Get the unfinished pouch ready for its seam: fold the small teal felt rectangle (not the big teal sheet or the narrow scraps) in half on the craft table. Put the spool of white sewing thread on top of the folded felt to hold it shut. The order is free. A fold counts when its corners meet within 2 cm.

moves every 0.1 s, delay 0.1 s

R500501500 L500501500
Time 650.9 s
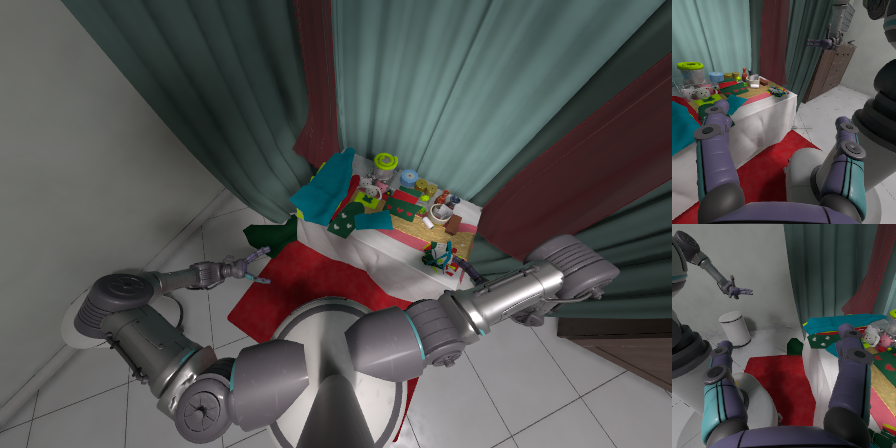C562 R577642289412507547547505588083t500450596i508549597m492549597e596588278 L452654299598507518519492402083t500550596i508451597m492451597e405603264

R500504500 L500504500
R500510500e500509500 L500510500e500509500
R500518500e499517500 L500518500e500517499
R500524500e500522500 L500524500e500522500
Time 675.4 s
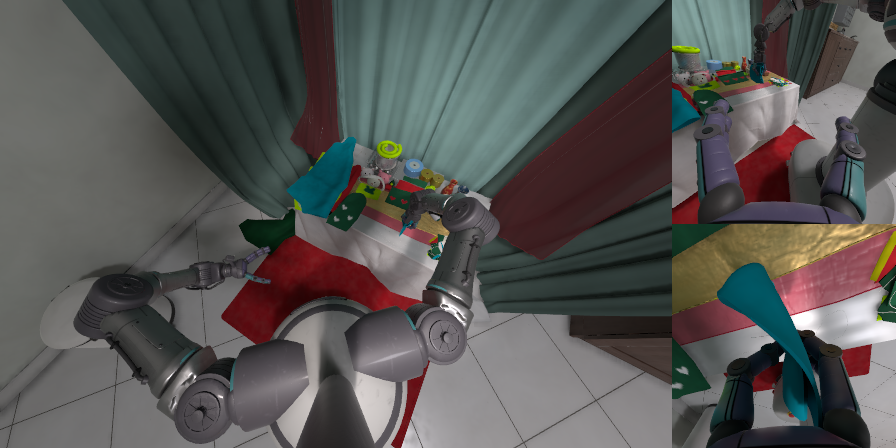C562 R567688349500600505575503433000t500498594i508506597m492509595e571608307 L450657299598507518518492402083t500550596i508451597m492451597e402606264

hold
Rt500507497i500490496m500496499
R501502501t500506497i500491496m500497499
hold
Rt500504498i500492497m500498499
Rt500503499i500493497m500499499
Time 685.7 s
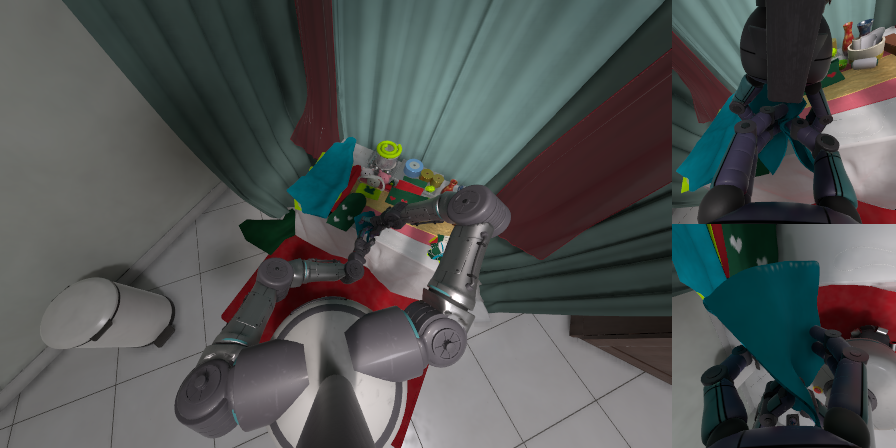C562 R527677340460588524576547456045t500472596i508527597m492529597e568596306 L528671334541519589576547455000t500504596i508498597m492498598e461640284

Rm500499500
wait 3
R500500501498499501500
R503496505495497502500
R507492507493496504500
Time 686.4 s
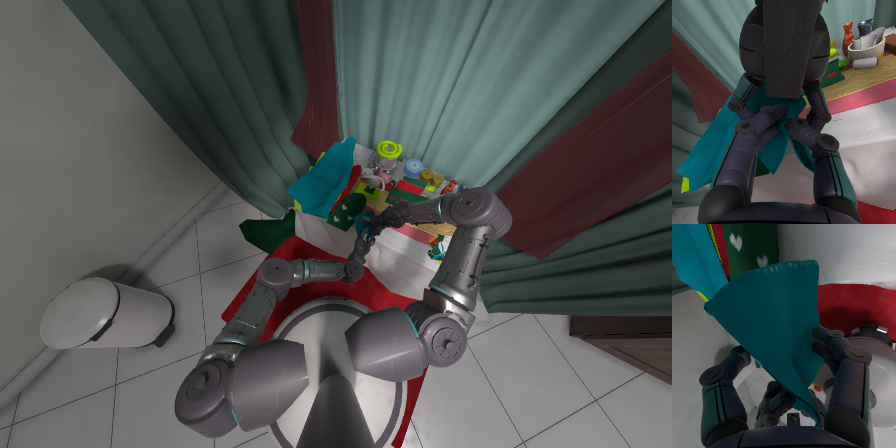C562 R527677340458588521576547456046t500471596i508528597m492529597e570597305 L528671334541519589576547455000t500504596i508498597m492498598e462640284

R509490508493496505500
R507491507494496504500
hold
hold
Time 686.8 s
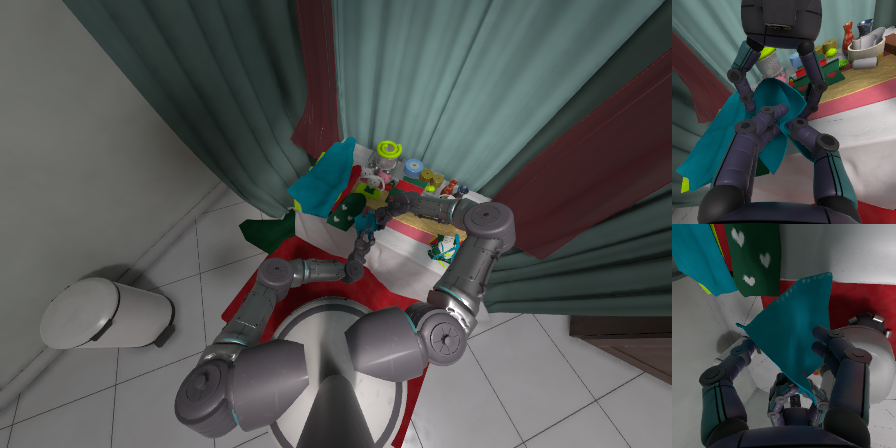C562 R530673343452587511576547455046t500471596i508528597m492528597e578605302 L528671334541519589576547455000t500504596i508498597m492498597e461640284

R500501500
hold
R501500500t500502500i500497500m500497500
R503497502t500505500i500495500m500495500
R503496502i500495500
R502498501t500505500i500495500m500495500
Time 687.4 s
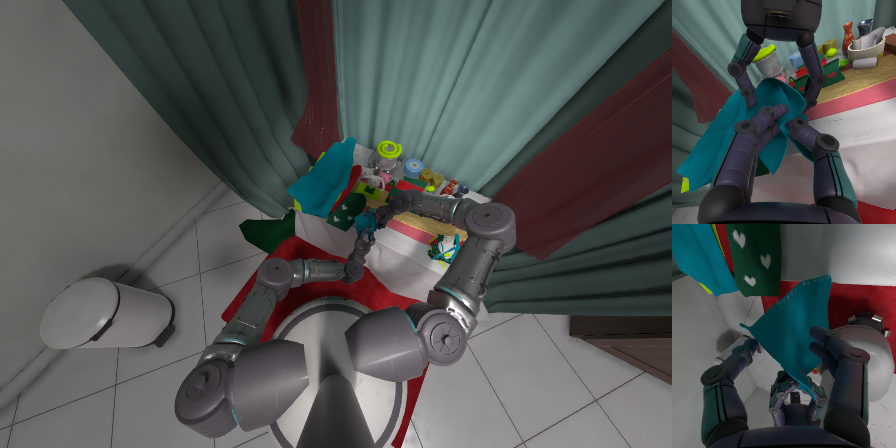C562 R531672344452587510576547455041t500474596i508525597m492525597e578605301 L528671334541519589576547455000t500504596i508498597m492498597e461640284

Rt500505500i500495500m500495500
Rt500505500i500495500m500495500
Rt500505500i500495500m500495500
Rt500506500i500495500m500494500
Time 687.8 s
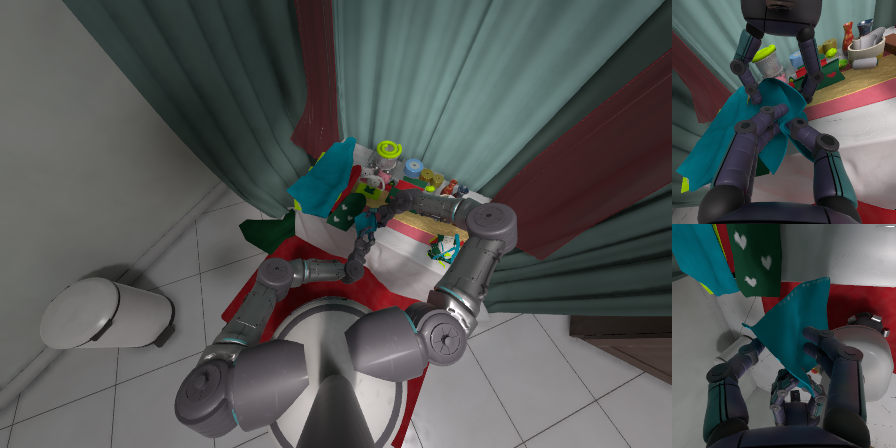C562 R531671344452587511576547455030t500479596i508520597m492520597e579605301 L528671334541519589576547455000t500504596i508498597m492498597e461640284

Rt500506500i500495500m500494500
Rt500506500i500495500m500494500
Rt500506500i500495500m500494500
Rt500506500i500495500m500494500
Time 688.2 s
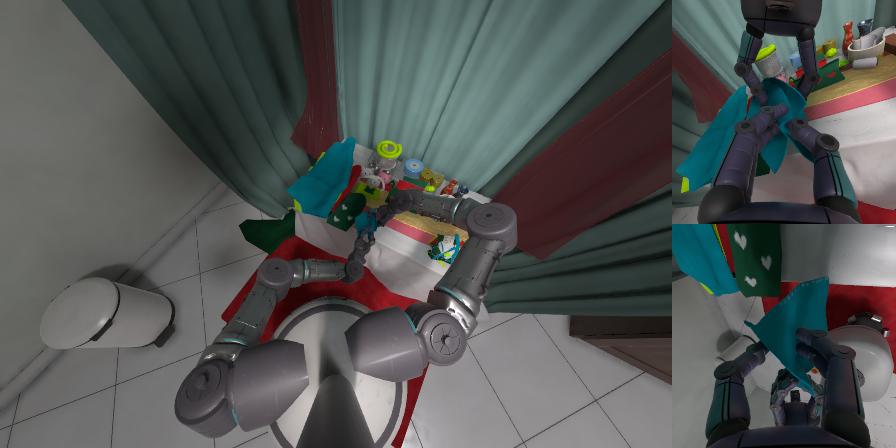C562 R531671344452587511576547455017t500486596i508514597m492514597e579605301 L528671334541519589576547455000t500504596i508498597m492498597e461640284

Rt500506499i500495500m500494499
Rt500506499i500495500m500493499
Rt500506500i500495500m500493499
Ri500495500 L500501500
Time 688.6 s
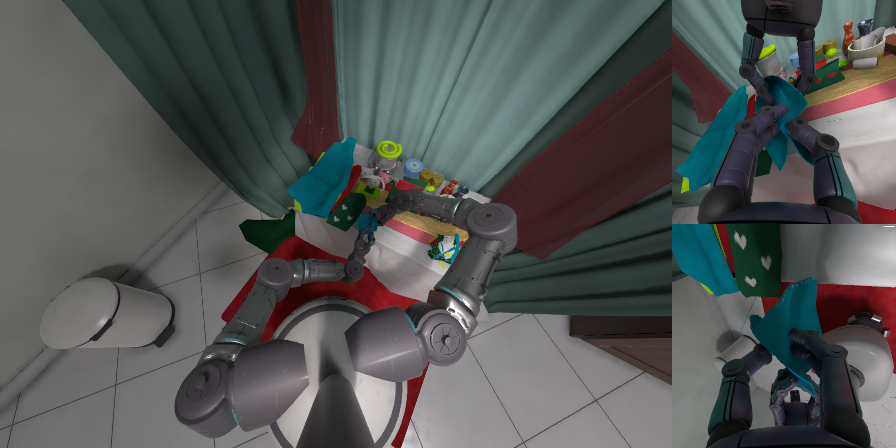C562 R531671344452587511576547455006t500492596i508509597m492509597e579605301 L528671334541519589576547455000t500504596i508498597m492498597e461640284

Rt500505500i500495500m500494499
Rt500506499i500494499m500493499
Rt500507499i500493499m500493499
Rt500506499i500493499m500492499
Rt500502499i500492499m500491499
Rt500508496i500491497m500492497
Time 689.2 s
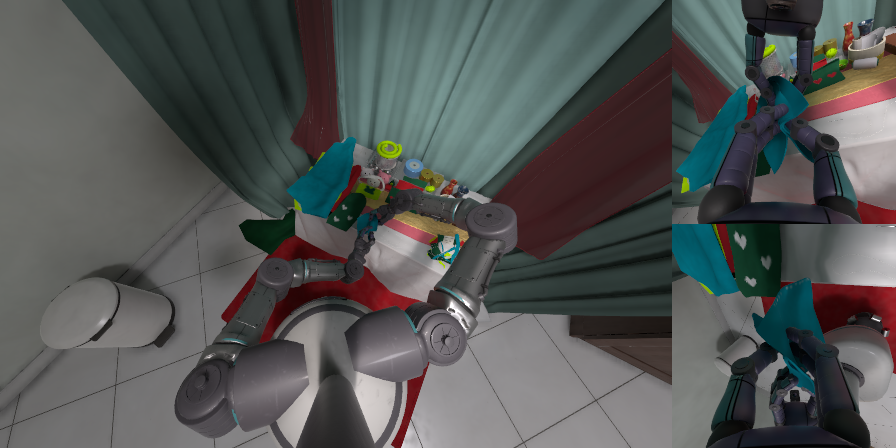C562 R531671344452587511576547456001t500495598i508506599m492507599e579605301 L528671334541519589576547455000t500504596i508498597m492498597e461640284

Rt500524485i500481489m500480489
Rt500534470i500472479m500471478
Rt500536461i500468473m500467473
hold
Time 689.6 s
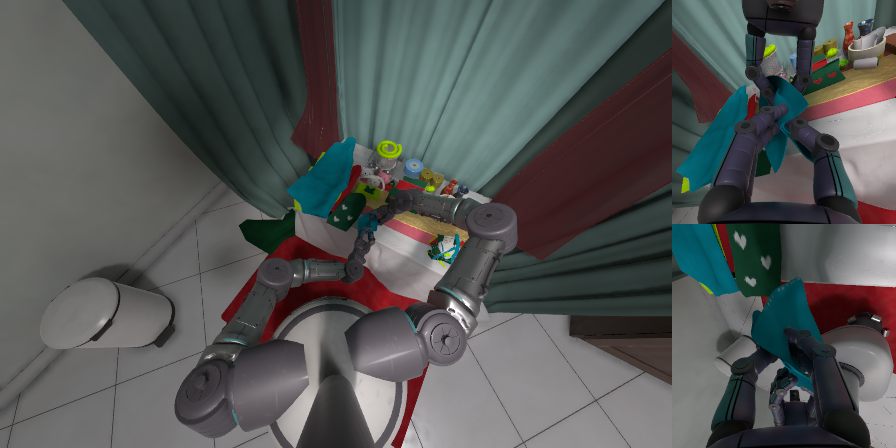C562 R531671344452587510576547456000t500496597i508504598m492505598e579605301 L528671334541519589576547455000t500504596i508498597m492498598e461640284

Ri500470475
Rt500534463m500468474
Lm500530475
Lt500473476i500522484m500522484
Lt500491492i500499497m500499497
Lt500516500i500474500m500474500
Lt500531500i500469499m500469499
Lt500535500i500468498m500469498
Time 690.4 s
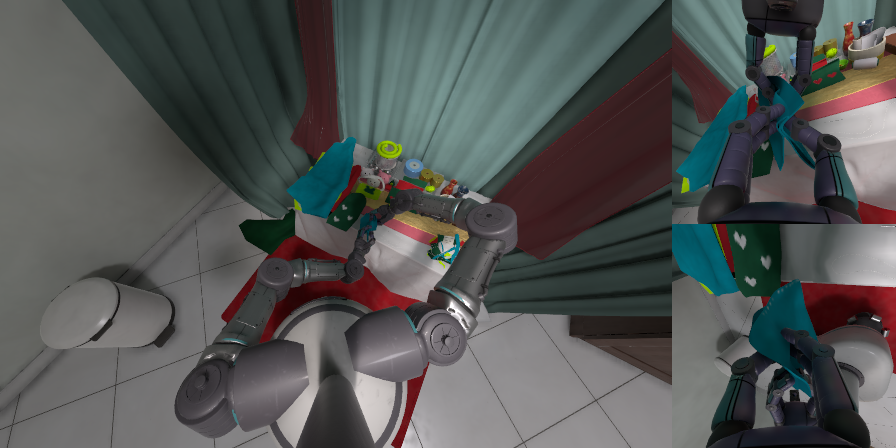C562 R531671344452587511576547456000t500497597i508503597m492505598e579605301 L528671334541519589576547455001t500505595i508493597m492492597e461640284

R500501500 Lt500521499i500484498m500485498
Lt500507499i500495499m500495499
Lm500501500
hold
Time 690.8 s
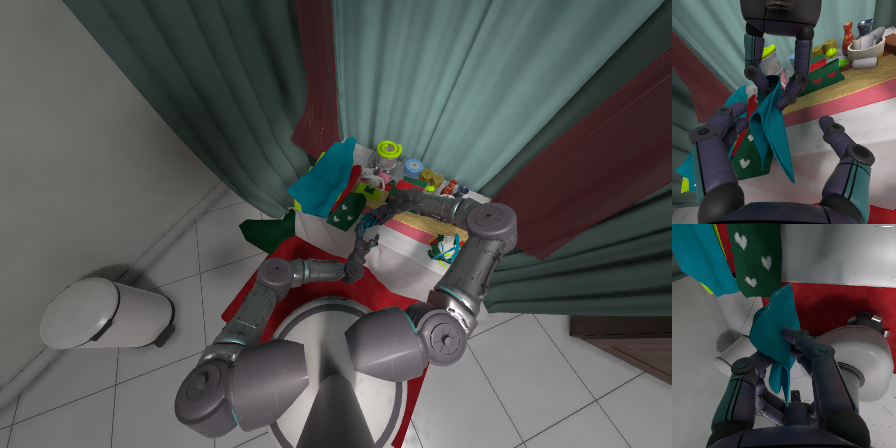C562 R531671344452587511576547456000t500497597i508503597m492504598e579605301 L528671334541519589576547455058t500535596i508466596m492466596e461640284

L499501499t500499500
L494498488
L488495473
L484494466
R501501501 L484494465
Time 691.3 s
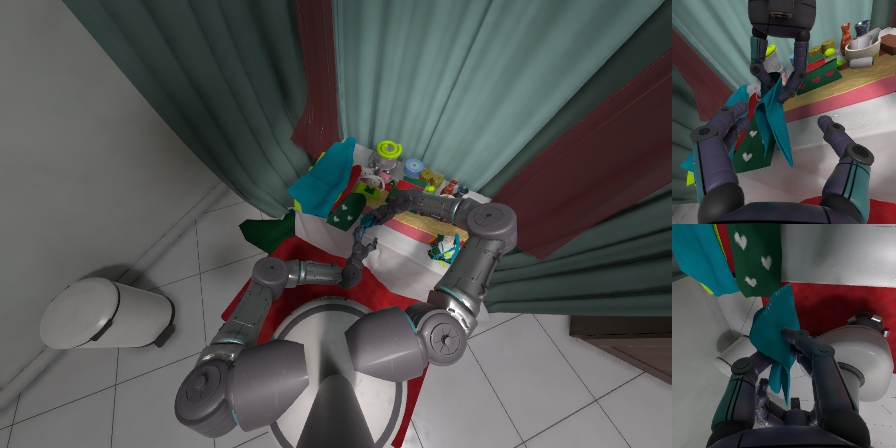C562 R531671344452587511576547456000t500497597i508503597m492504598e579605301 L525670328541519589576547455057t500534596i508466596m492466597e457640284

R511501509503504503500 L484494465e481504498
R523502519508510506500 L484494466e483505497
R530504524510513507500 L489496477e489503498
R532505524510513507500
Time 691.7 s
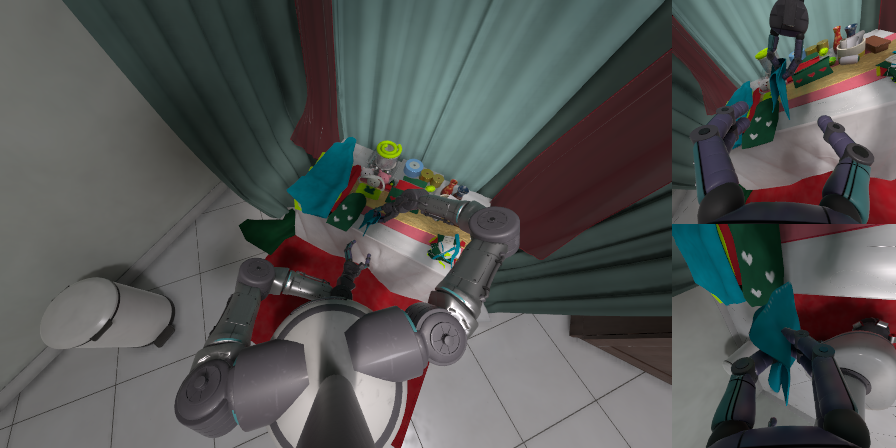C562 R536671348450584519571553453000t500497597i508503597m492504598e582607299 L518667313541519589576547455057t500534596i508466596m492466597e449641284

R533508523511513507500 L500501499
R534511522511513507500
R533515519511513507500
R532519515511513507500
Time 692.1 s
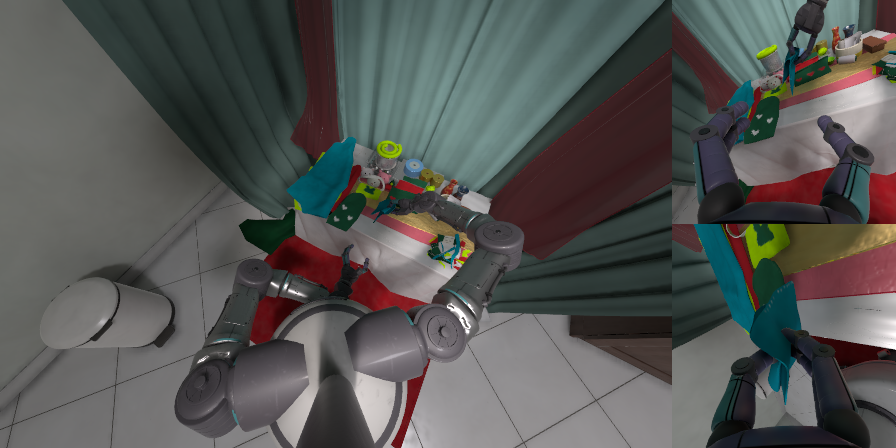C562 R551674359447574542555567450000t500497597i508503597m492504598e586615295 L517666310541519589576547455057t500534596i508466596m492466597e448641283

R529522509510512507500
R523523503509510506500
R521525499507509505500
R522529494504506503500
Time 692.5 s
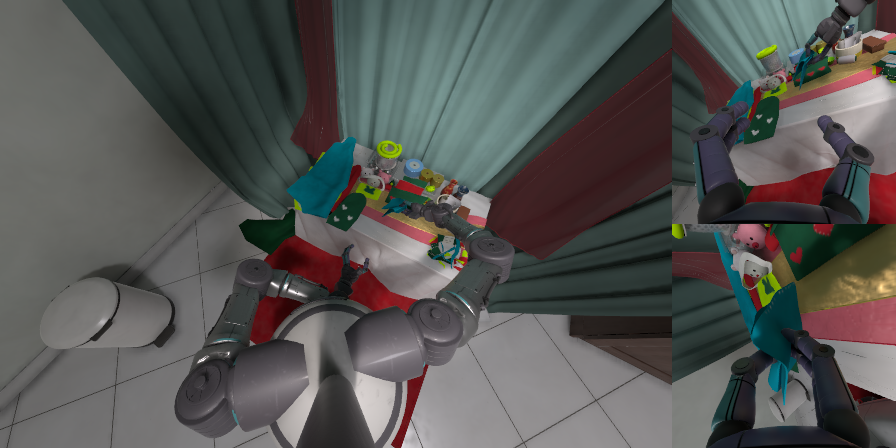C562 R563683364449561561539579453000t500497597i508503597m492504598e587627291 L517666311541519589576547455057t500534596i508466596m492466597e448641283

R521532489
R517531487
R514528487
R511522488
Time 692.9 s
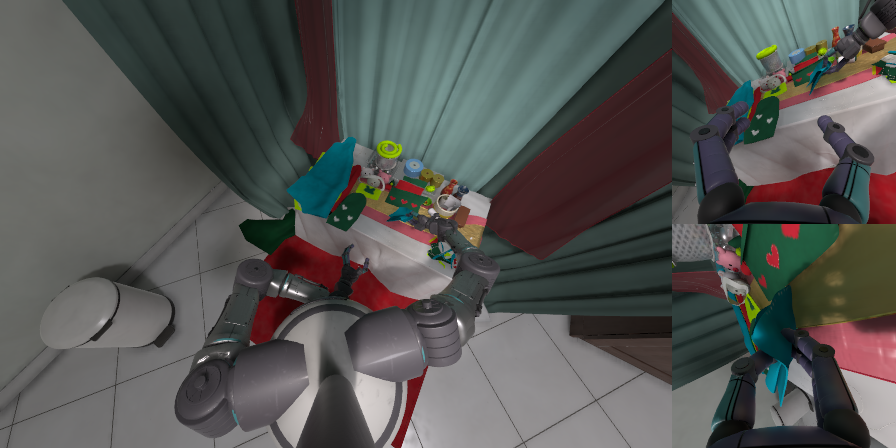C562 R572695360451557566534582454000t500497597i508503597m492504598e584639287 L517666311541519589576547455057t500534596i508466596m492466597e448641284

R508516491
R504509495
hold
hold
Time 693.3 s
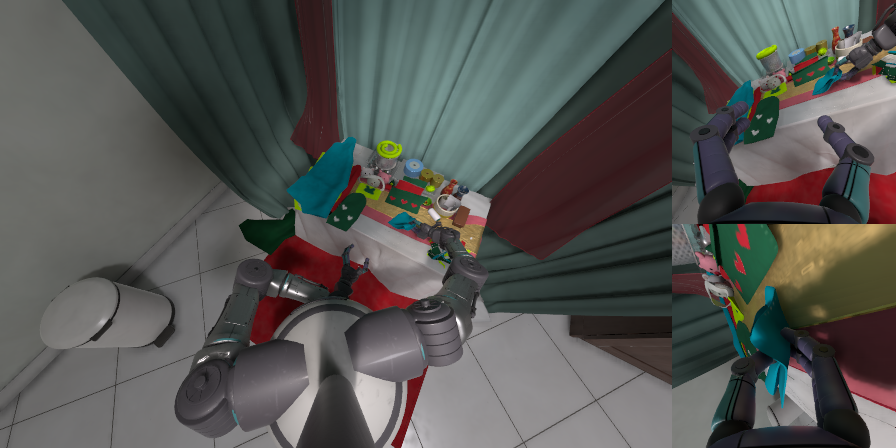C562 R576702356451557566534582454000t500497597i508503597m492504598e581644286 L517666311541519589576547455057t500534596i508466596m492466597e448641284

Rt500533465i500473478m500471477
Rt500519485i500495495m500494495
Rt500497497i500511499m500510499
Rt500472502
Rt500462502
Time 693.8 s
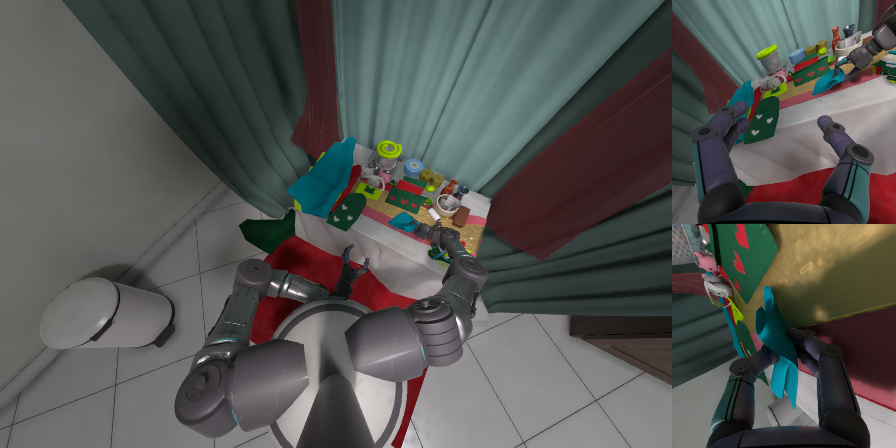C562 R576702356451557566534582454001t500497595i508508597m492509597e581644286 L517666311541519589576547455057t500534596i508466596m492466597e448641283

Rt500463500m500504500
hold
hold
Rt500496499
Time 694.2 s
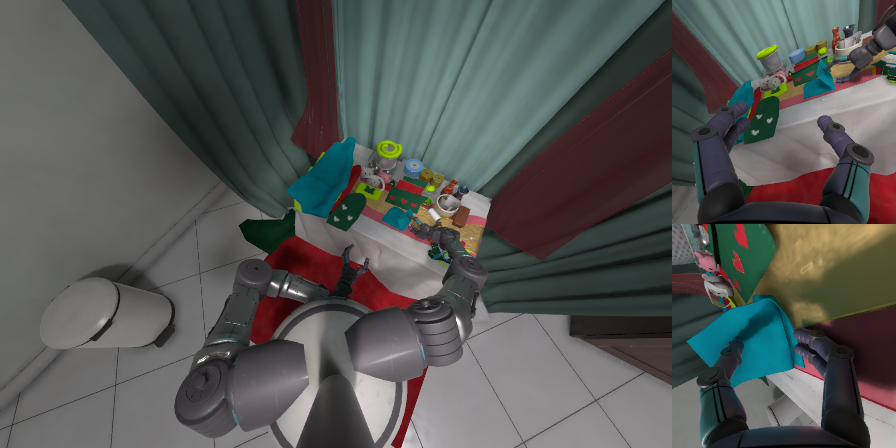C562 R576702356451557566534582454044t500458596i508513596m492514597e581644286 L517666311541519589576547455057t500534596i508466596m492466597e448641284

hold
hold
R511493496499501496500t500514500i500515500m500515500
R520484493497501491500t500512500i500518500m500518500
R518481495496501487500t500506500i500520500m500519500
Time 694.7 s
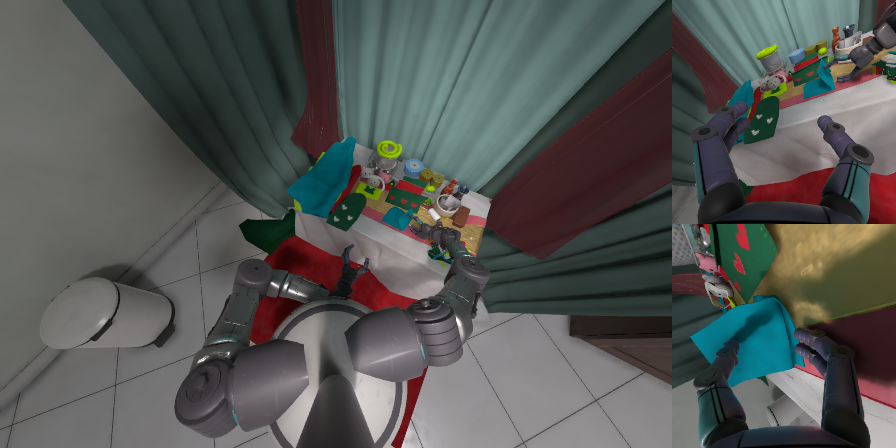C562 R578701355453559566536581453047t500458596i508516597m492516597e583642285 L517666311541519589576547455057t500534596i508466596m492466597e448641283

R513481499495502484500t500496500i500516500m500516500
R510481501494502483500t500494500i500511500
R508480503494502483500
R506480505494502482500
